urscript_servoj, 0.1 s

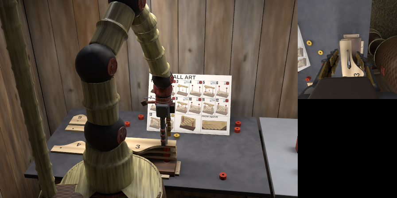R joints 29 -1 44 110 0 27 72, 386 -196 153, 0 0 -100, -98 18 0, 62. Torso joints 291. Camera -888 -145 1015, 88 1 -47, -2 -100 -4
servoj([0.5056, -0.0239, 0.7765, 1.9166, -0.0068, 0.4707, 1.2490])
rq_move(135)
set_torso([0.291])

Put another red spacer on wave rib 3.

servoj([0.6156, -0.0370, 0.7458, 1.9099, 0.0046, 0.5256, 1.1202])
rq_move(162)
